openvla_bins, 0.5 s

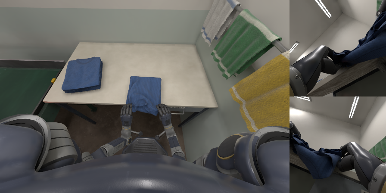R 91 77 691, -42 -77 48, -1 -53 -85, 4, tips 16 43 120, 21 62 124, 4 63 124, -12 62 121, -28 64 109. L -103 70 698, 4 -85 53, -5 52 85, 4, tips 18 -43 122, 20 -64 126, 4 -60 125, -13 -56 122, -28 -56 110. Base. Head 3 60. Camera 1448, 0 -50 -87

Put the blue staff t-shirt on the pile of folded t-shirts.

127 129 128 128 128 128 0 129 134 126 127 124 127 128 125 128 128 125 128 128 125 128 128 128 128 128 128 128 0 128 128 128 128 128 128 128 128 128 128 128 128 128 128 128 128 128 128 128 128
